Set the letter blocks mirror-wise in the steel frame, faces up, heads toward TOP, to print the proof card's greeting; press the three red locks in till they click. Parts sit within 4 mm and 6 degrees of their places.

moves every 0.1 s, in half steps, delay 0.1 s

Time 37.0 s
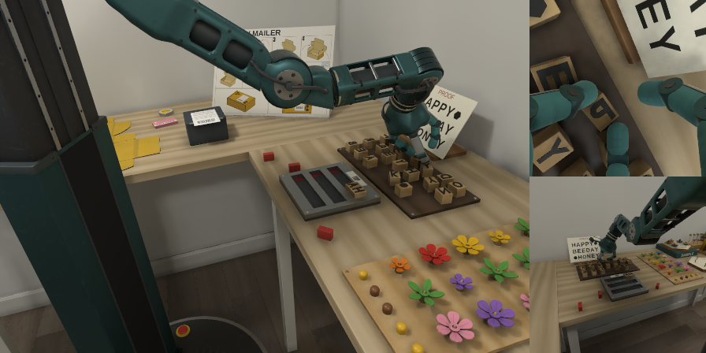C529 R585603451548586516570474433034t500474653i523513652m480511651e504544421

R500508498t500502499i497498499m501500500
Rt500503498i497498498m502499499
Rt500505498i495497498m506497498
Rm505497499
hold
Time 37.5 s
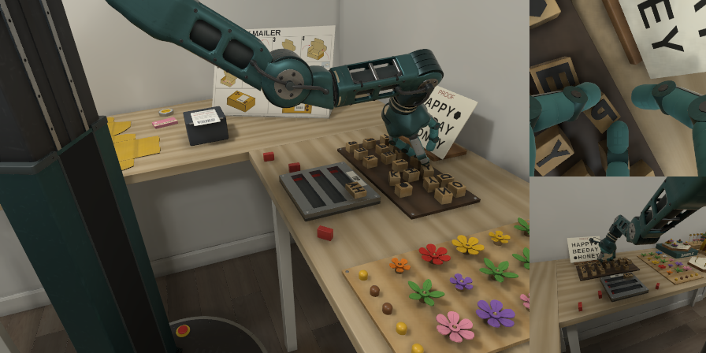C529 R585604451547587516570474433028t500476652i517510651m481511651e504544421

hold
R498496500
R498486500500502500500
R500472498502514500500t500504499i501501501m504498498
R495462497502530498500m504498498
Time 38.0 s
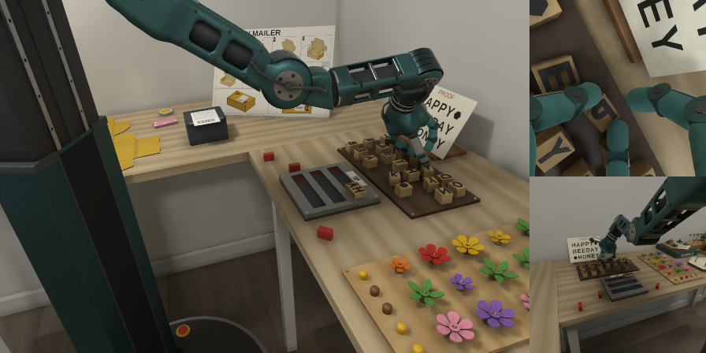C529 R585602451548587516569474432026t500476652i515509650m480511652e503545421

R472468488504544499500m505498498
R447480478505552497500t500503499m505498498
R430490472505558497500m505498498
R423496471505564495500
R421500468505568495500
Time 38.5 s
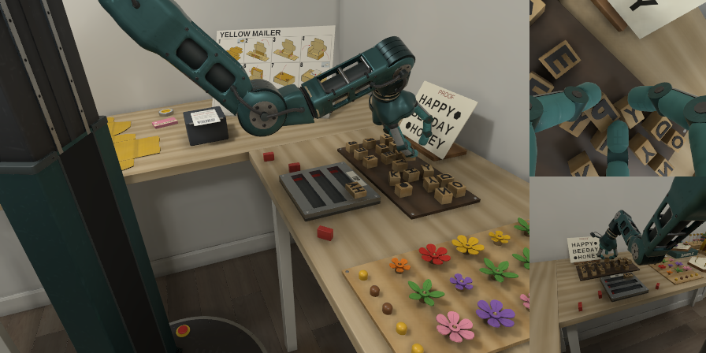C529 R574596446552586497534477409027t500476653i516509651m480511652e485562421

R421500466507572497500t500504499m506498498
R421500468507574497500i499499499m507497497
R421500468507574497500m507498497
R421500468505572497500m507498497
R425500469505568497500t500505498m506498498
